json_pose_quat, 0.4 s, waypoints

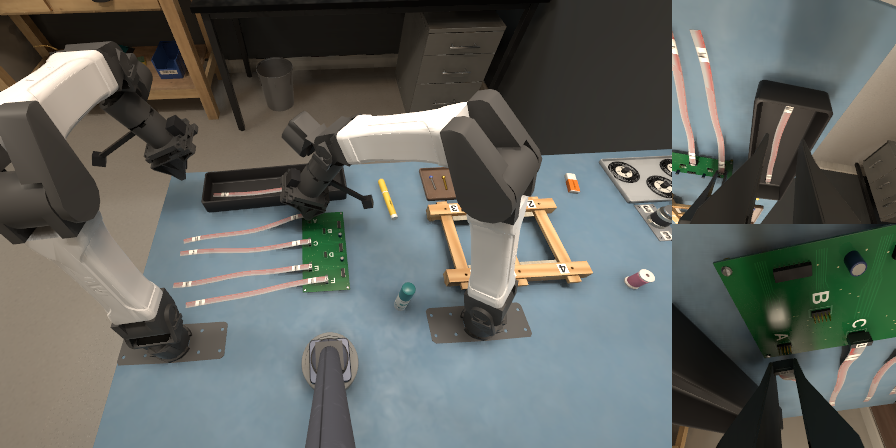R 323 31 35, 0 50 -87, -100 -2 -1, 17. L 397 306 118, 6 -36 -93, 100 7 4, 27. Camera -91 -5 632, 54 -4 -84, -7 -100 0
{"right": {"position": [0.323, 0.031, 0.035], "rotation": [0.185, -0.690, 0.676, 0.182], "gripper": 0.017}, "left": {"position": [0.397, 0.306, 0.118], "rotation": [0.145, 0.673, 0.717, -0.111], "gripper": 0.027}}

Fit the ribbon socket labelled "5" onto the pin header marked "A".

{"right": {"position": [0.320, 0.028, 0.031], "rotation": [0.181, -0.686, 0.680, 0.184], "gripper": 0.007}, "left": {"position": [0.397, 0.306, 0.119], "rotation": [0.143, 0.671, 0.718, -0.113]}}
